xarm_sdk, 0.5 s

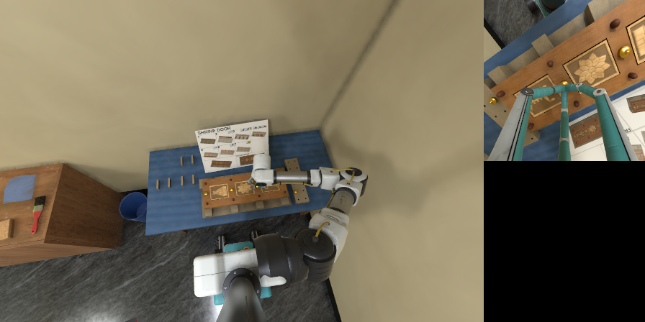R 411 -154 102, 0 0 -100, 86 51 0, 0, tips 0 -5 200, 5 4 201, -6 4 200. Base. Camera 36 -17 1232, 43 -5 -90, -13 -99 0
arm.set_servo_cartesian([411.3, -154.3, 102.1, 179.8, 0.2, 120.4])
arm.set_gripper_position(0)
arm.move_thumb(0.0, -5.0, 200.1)
arm.move_index(5.5, 3.7, 200.6)
arm.move_middle(-6.0, 3.9, 200.1)
base.move(0.0, 0.0, 0.0)

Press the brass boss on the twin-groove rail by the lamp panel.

arm.set_servo_cartesian([411.1, -153.6, 80.4, 179.8, 0.2, 120.4])
arm.move_thumb(0.0, 4.4, 196.8)
arm.move_index(-6.2, -3.5, 195.1)
arm.move_middle(4.7, -2.4, 195.7)
base.move(0.0, 0.1, 0.0)
